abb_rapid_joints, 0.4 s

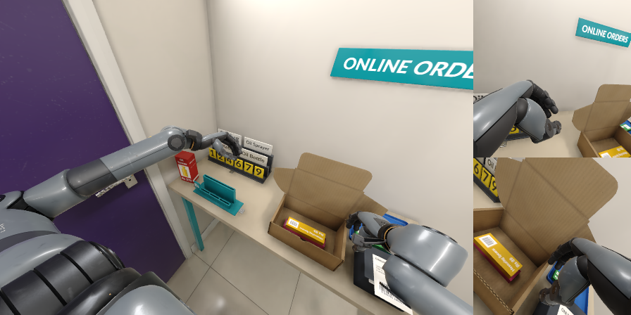R joints 31 69 -50 135 28 -69 67, 512 -151 127, 7 1 -100, 99 15 8, 50, tips 16 13 124, 26 79 125, 6 80 125, -16 80 121. L joints -16 77 20 127 101 -36 32, 525 276 272, 15 -74 -66, -98 -2 -21, 15, tips 18 -32 122, 25 -62 124, 6 -65 124, -14 -67 121. Torso joints 662. Base. Camera 125 43 611, 69 40 -60, 50 -87 0
T_ROB_R: MoveAbsJ [30.7,68.7,-50.0,135.3,27.5,-68.9,66.6], vmax, fine, tool0;
T_ROB_R: g_MoveTo 49.6;
T_ROB_R: Set_thumb [16.4,13.4,123.8];
T_ROB_R: Set_index [26.5,79.2,124.9];
T_ROB_R: Set_middle [5.6,79.7,125.1];
T_ROB_R: Set_ring [-15.5,79.6,120.9];
T_ROB_L: MoveAbsJ [-16.2,77.0,19.8,126.7,101.4,-35.5,32.2], vmax, fine, tool0;
T_ROB_L: g_MoveTo 14.6;
T_ROB_L: Set_thumb [17.5,-32.3,122.4];
T_ROB_L: Set_index [24.9,-62.2,123.7];
T_ROB_L: Set_middle [5.6,-64.6,124.1];
T_ROB_L: Set_ring [-14.3,-66.7,121.1];
Set_torso [662.0];
Set_base [0.0,0.0,0.0];

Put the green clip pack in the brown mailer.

T_ROB_R: MoveAbsJ [19.4,86.1,-39.4,130.7,38.0,-49.4,62.4], vmax, fine, tool0;
T_ROB_R: g_MoveTo 49.2;
T_ROB_R: Set_thumb [17.3,14.4,123.8];
T_ROB_R: Set_index [26.9,78.6,124.9];
T_ROB_R: Set_ring [-15.9,79.3,120.9];
T_ROB_L: MoveAbsJ [7.8,84.5,-4.7,124.9,95.2,-29.6,46.9], vmax, fine, tool0;
T_ROB_L: g_MoveTo 22.3;
T_ROB_L: Set_thumb [16.9,-27.8,123.1];
T_ROB_L: Set_index [25.1,-65.7,124.4];
T_ROB_L: Set_middle [5.6,-66.6,124.3];
T_ROB_L: Set_ring [-14.8,-66.6,121.2];
